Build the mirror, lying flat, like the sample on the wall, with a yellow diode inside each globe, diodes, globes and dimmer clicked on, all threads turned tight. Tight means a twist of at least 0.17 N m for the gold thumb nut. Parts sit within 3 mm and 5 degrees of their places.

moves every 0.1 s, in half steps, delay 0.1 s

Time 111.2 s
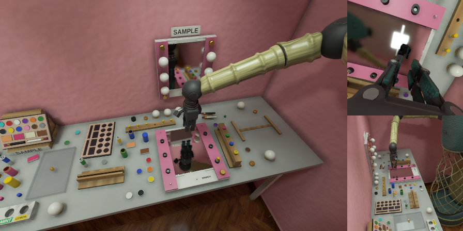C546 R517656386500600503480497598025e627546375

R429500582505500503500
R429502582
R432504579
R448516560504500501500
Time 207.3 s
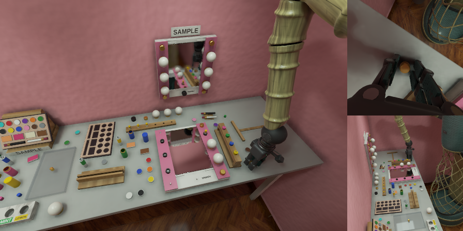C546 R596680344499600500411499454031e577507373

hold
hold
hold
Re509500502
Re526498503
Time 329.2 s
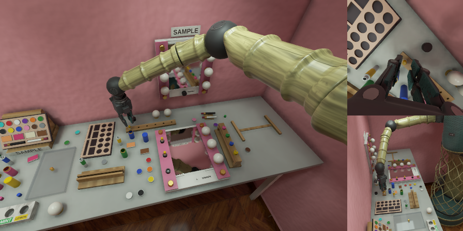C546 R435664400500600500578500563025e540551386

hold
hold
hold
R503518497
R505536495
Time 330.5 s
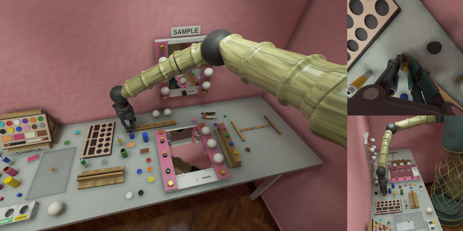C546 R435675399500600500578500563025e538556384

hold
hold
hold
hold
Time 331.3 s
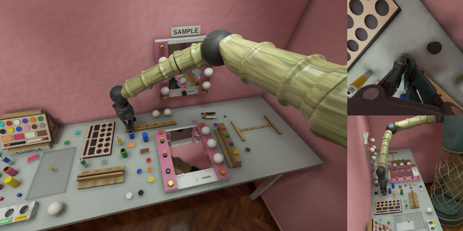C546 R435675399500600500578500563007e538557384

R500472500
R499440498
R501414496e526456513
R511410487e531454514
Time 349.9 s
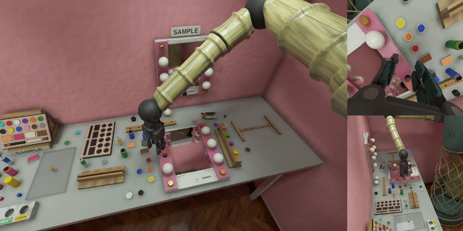C546 R478656355501600503417499556044e568529391

R439498589506466500500
R439500589504468499500
R439500589504468499500e464508495
R439498589506466500500e465510495
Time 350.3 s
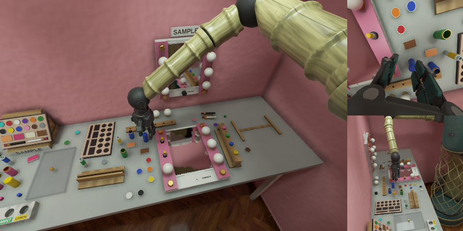C546 R465656375501600506406499534044e560527390

R439500587506466500500e461514494
R439500589506466500500
R439498589504466501500
R441500589504468499500
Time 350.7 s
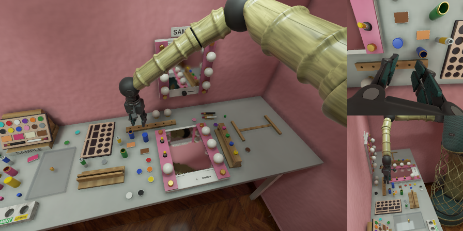C546 R452656394499600509400499509044e551530389

R443504586506468498500
R451516571506470500500
R463528554504476501500
R477536535504486501500
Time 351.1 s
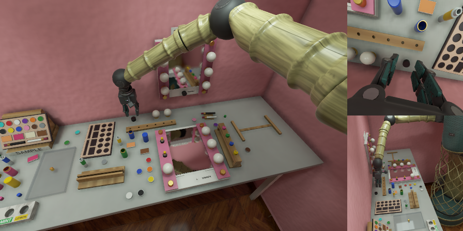C546 R440657413498599511401500486044e541536387

R487538522
R495538512
R498532507
R499522502
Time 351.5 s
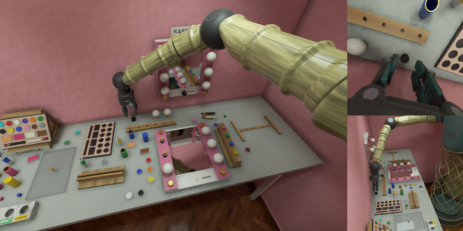C546 R436665419497599512402500480044e536543385

R498512501
R499506498
R501504498
hold
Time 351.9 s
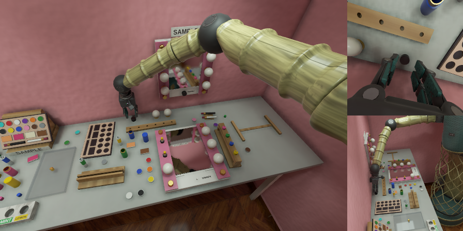C546 R436669419497599512402500480044e534546384

R499500498
hold
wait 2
R502518499
R502536499
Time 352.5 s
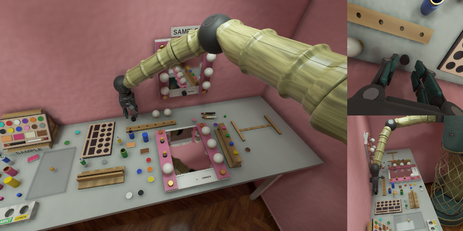C546 R436669419497599512402500480044e534546384

R500538500
R499528502
R501526502
R501522502
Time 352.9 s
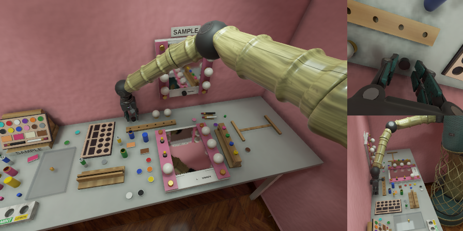C546 R436676419497599512402500480044e532551383

R500512500
hold
hold
R499500498500500500460
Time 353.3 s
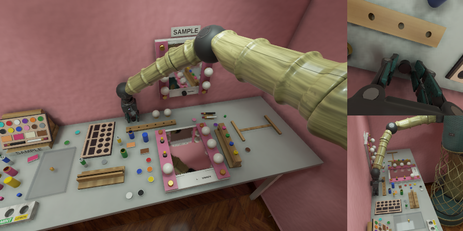C546 R436679420497599512402500480044e532553382

R499500498500500500460
R499500498500500500460
R500500500500500500473
R500500500
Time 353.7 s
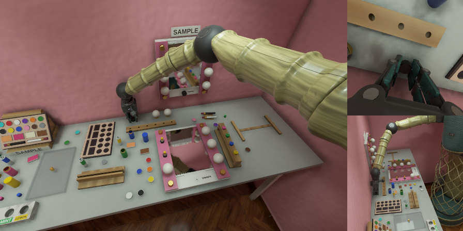C546 R436679420497599512402500480026e531553382

hold
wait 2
R499468498
R499436498
R501410498
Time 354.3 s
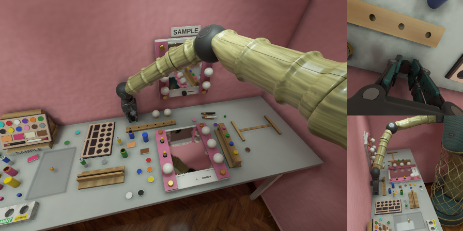C546 R436677420497599512402500480026e532551383

R508408492500504500500
R520418476500518500500
R538438458498536499500
R556464441498552499500
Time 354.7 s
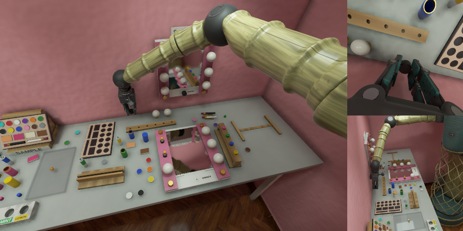C546 R438659417497599513401499486026e539538386

R569486427499564498500
R577496419499570498500
R577498417498572499500e548478510
R579500416498572499500e550484509
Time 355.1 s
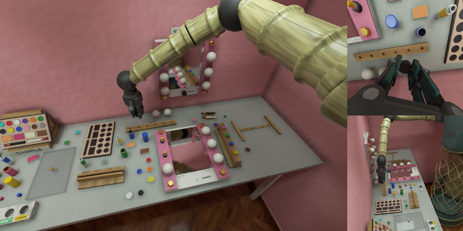C546 R452654403503599513404499530026e549528388

R579502416498572499500e548488508
R579502416499572498500e550492507
R576500415499572498500
R576500415498572499500
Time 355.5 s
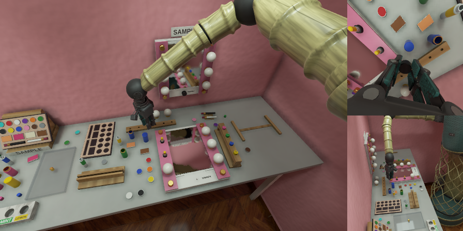C546 R469654385508599509433499574026e561526390

R578500414498572499500
R579500416499570498500
R577500417500570500500e561510504
R576500415498572501500e567520502
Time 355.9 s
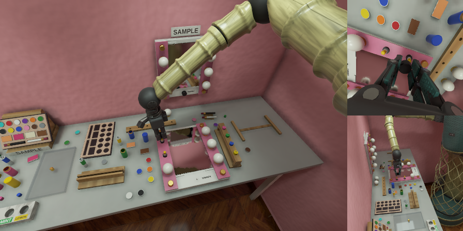C546 R486654367512599504479499598026e572525391

R578500414498572499500
R579500416498572499500
R577500417499570498500
R577500417499570498500
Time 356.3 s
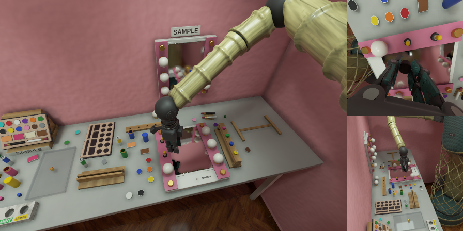C546 R502654349511599497533500595026e586528391

R575502417499570498500e573528495
R563508429498566501500e566536490
R553518442500558500500e550534493
R536528459499536498500
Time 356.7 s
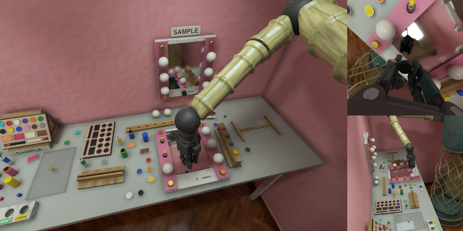C546 R518655332508599491575500566026e601534390

R522532473498516499500
R512536482
R509538487
R506536492
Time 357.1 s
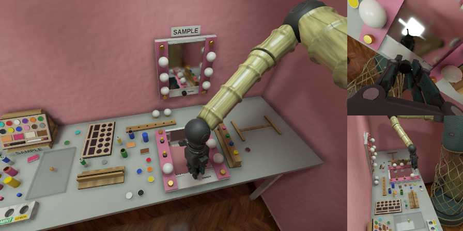C546 R524662325507599489585500552026e602539390

R503530495
R501520498
R501512498
R499506498
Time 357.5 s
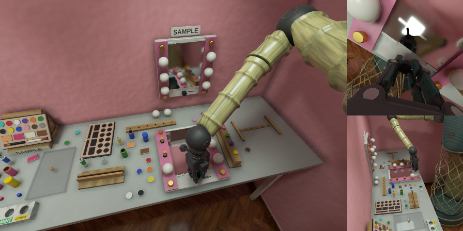C546 R525668324507599489585500553026e599542390

hold
R500500500
R500500500
hold
hold
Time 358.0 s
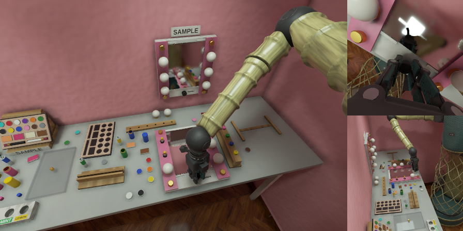C546 R525669324507599489585500553026e599542390

R503500497
R505502496
R503504497
R502504499502498499500
R500508500502480499500
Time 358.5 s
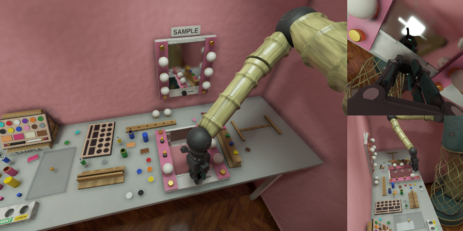C546 R526670324507599489585500553026e599543390

R499512498500460500500
R498514499500444500500
R498516499500438500500
R500516500500460500500
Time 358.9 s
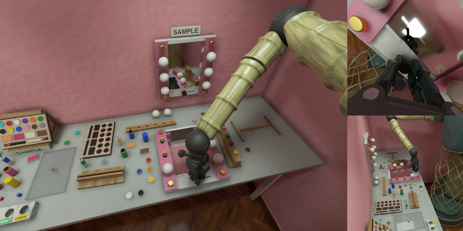C546 R526672324509599492568500573026e592542391

R500516500500486500500
R500522500e496516499
R500526500
R500526500
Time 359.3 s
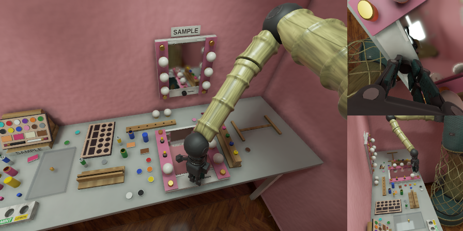C546 R525673324511599494554499584026e588541391

hold
hold
R500510500
R500498500
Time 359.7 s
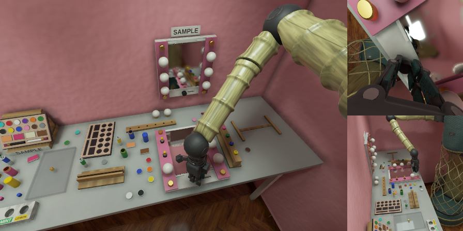C546 R525673324511599494554499584026e588541391

R500496500
hold
hold
R500494500500500500512
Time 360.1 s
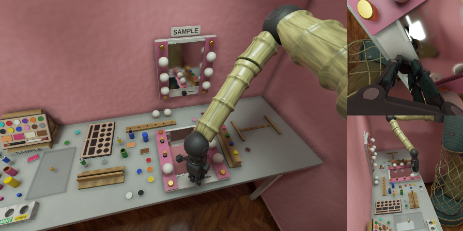C546 R525673324511599494554499584026e588541391

hold
R500496500
hold
hold
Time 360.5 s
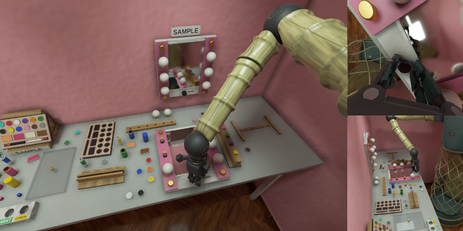C546 R526673324511599494554499584038e589541391

hold
R498470501
R497438503500500500524
R490424517500492500500
R480430534501478498500
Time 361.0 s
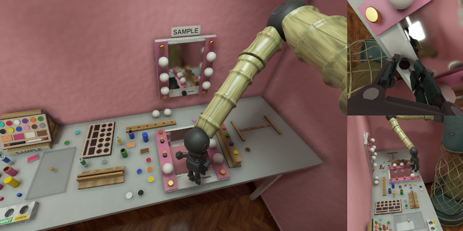C546 R525666324510599494554500584038e592537391

R462454560504458493500e475454501
R450478582507440488500e441456504
R443492594507432488500e426460502
R441496597508430490500e430460501
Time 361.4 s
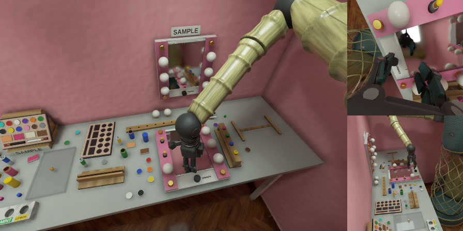C546 R519656336516599500527496596062e589527391

R445498596509430489500e431466498
R444498598509430489500
R442500599508430490500
R442500599508430490500
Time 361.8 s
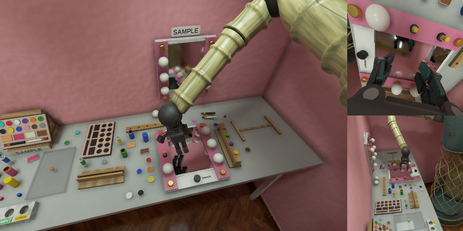C546 R507655358520597515475490596062e575519391

R442500599508432490500
R442498599509430489500e457482493
R441498597510430491500
R441500597508430492500
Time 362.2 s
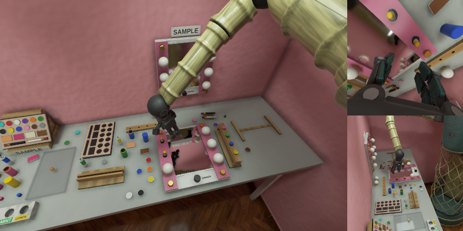C546 R494655379517594529429491570062e564514389

R441500597508430490500
R441498597508430490500
R443500594508432492500e480494495
R448504589508436492500e482500496
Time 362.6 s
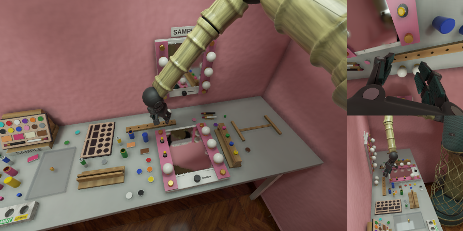C546 R481655401506592540403495525062e556511387

R463514570507452494500
R476522548503470497500
R485528529502486499500
R493526519
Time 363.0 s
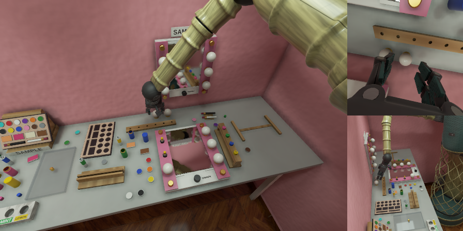C546 R473658416495590543401500489062e551512387

R499520511
R500512506
R501506502
hold
